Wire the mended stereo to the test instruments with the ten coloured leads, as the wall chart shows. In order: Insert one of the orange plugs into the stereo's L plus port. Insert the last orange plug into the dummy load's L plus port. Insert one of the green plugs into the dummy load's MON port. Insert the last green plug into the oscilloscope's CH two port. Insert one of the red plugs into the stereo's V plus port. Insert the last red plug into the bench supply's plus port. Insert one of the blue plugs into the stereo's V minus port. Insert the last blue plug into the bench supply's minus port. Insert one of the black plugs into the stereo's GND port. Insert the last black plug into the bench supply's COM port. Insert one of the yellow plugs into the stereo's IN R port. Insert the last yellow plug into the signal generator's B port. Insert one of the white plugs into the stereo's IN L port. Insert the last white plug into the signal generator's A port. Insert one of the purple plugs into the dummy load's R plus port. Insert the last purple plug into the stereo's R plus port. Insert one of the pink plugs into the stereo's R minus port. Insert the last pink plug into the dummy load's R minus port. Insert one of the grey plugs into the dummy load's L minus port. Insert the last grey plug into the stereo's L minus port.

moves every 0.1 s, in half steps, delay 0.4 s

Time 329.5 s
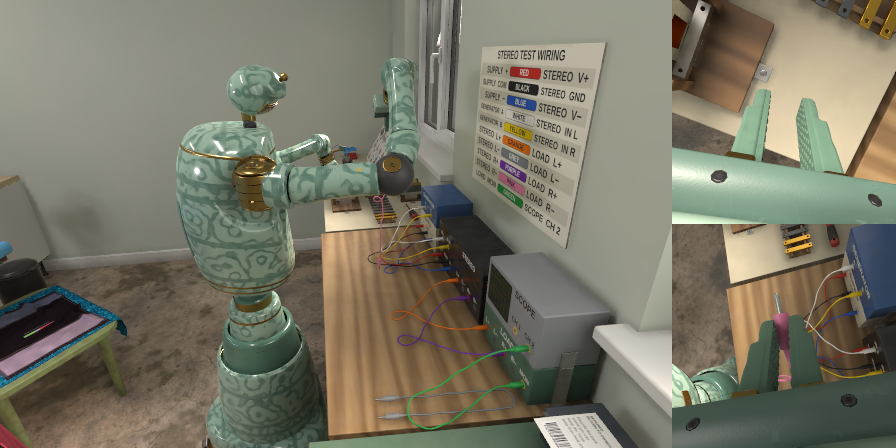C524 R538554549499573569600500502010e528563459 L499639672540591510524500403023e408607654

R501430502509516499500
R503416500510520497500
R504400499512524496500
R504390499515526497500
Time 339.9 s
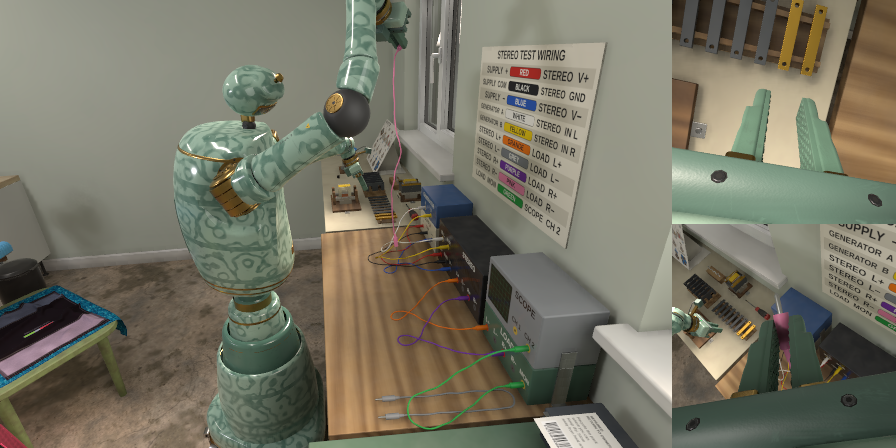C524 R543499527549554568581500442010e504528448 L525639655541591502506500400023e432607654

hold
hold
hold
hold
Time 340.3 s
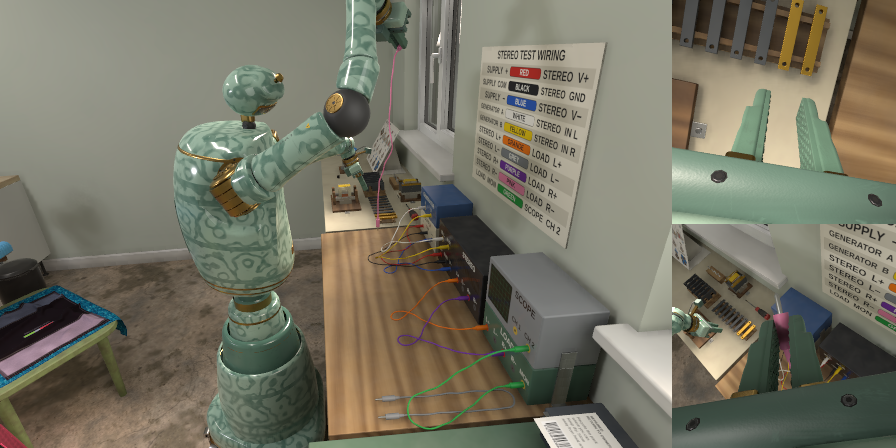C524 R543499527549554568581500442010e504528448 L525639655541591502506500400023e432607654

hold
hold
hold
R506514501
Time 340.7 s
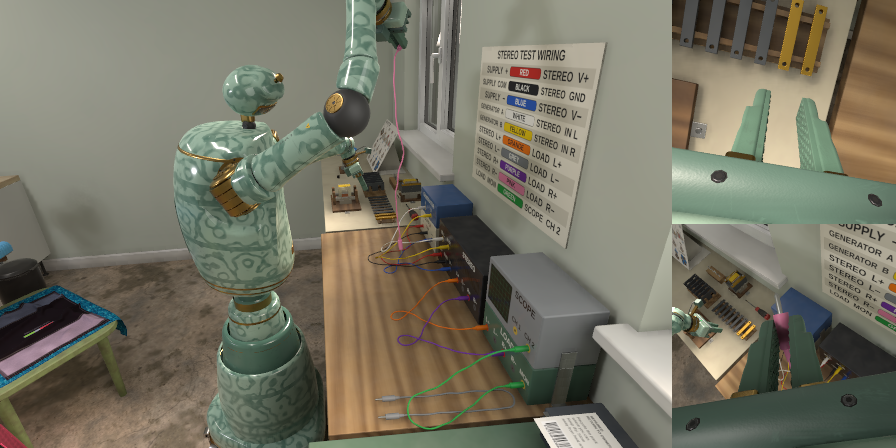C524 R543499527549554568581500442010e504528448 L525639655541591502506500400023e432607654

R512530503
R520544503
R521550502
R513554501498500501500
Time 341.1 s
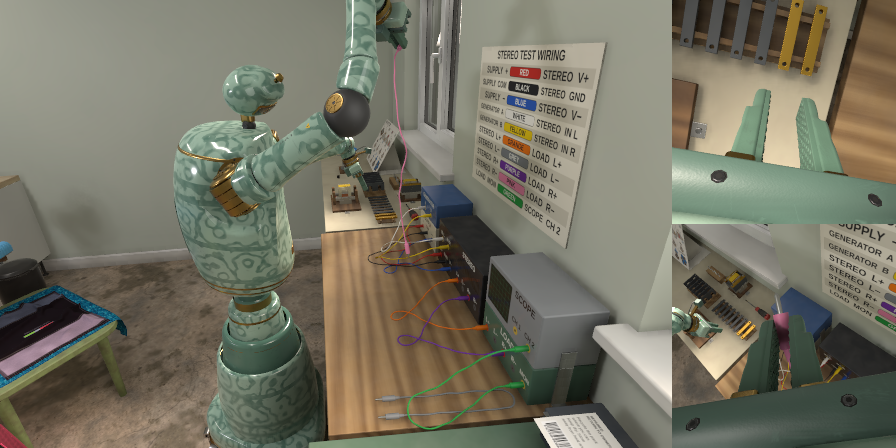C524 R543499527549554568581500442010e504528448 L525639655541591502506500400023e432607654

R502556496495504503500
R493564487493506505500
R487572482492508506500
R488582484493508507500
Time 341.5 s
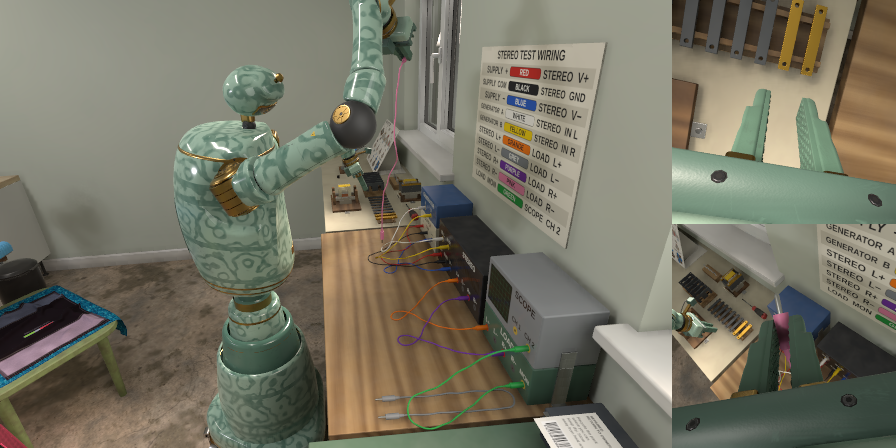C524 R547509527549554568581500441010e508536445 L525639655541591502506500400023e432607654

R491590484491508509500
R490598483490508510500
R484602477490510510500e498540470
R473600473488514511500e493536463
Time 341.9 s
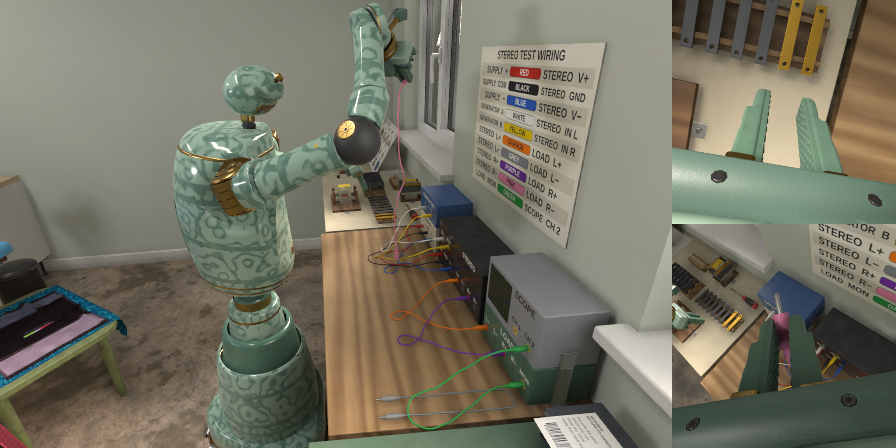C524 R546522525551558564578500438010e508541440 L525639655541591502506500400023e432607654

R464600467487516512500
R457600464485516513500
R456600463486516515500
R458600461487518517500
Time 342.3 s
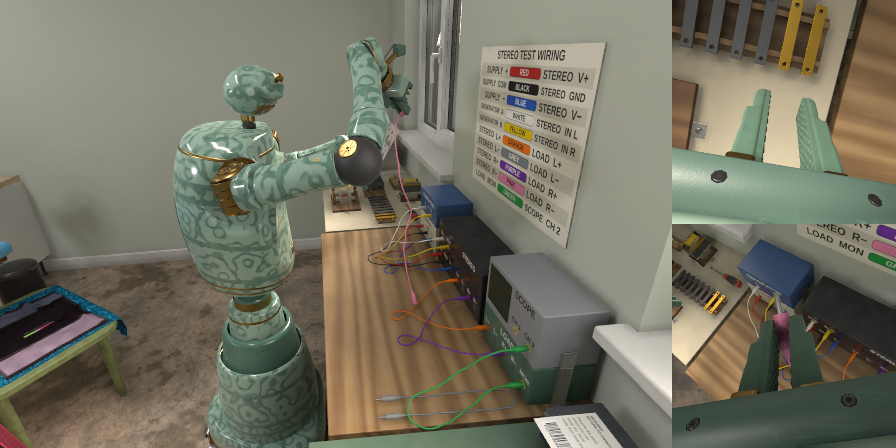C524 R544543521551565556574500433010e508550432 L525639655541591502506500400023e432607654

R464602460489518515500
R474602460489518515500e490532475
R484600460490518514500e492542479
R494598460492518513500
